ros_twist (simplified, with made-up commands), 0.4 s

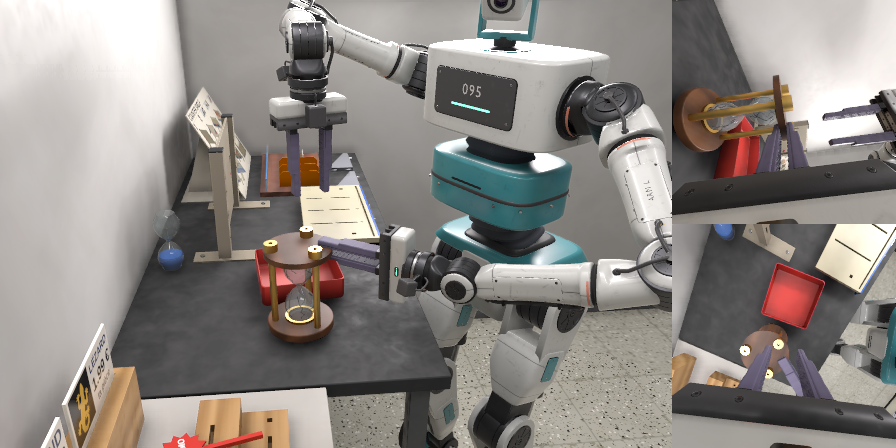R 468 -82 274, -1 0 -100, -98 18 1, 45. L 470 -25 172, 45 -89 -1, 1 -1 100, 10. Base. Camera 977 748 645, -51 -75 -42, -83 56 0

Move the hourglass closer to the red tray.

right_twist: {linear: {x: 0.025, y: 0.013, z: -0.126}, angular: {x: 0.00, y: -0.01, z: -0.08}}
right_gripper: {position: 0.045}
left_twist: {linear: {x: 0.001, y: 0.000, z: -0.025}, angular: {x: 0.00, y: 0.00, z: 0.00}}
left_gripper: {position: 0.001}
cmd_vel: {linear: {x: 0.000, y: 0.000}, angular: {z: 0.000}}
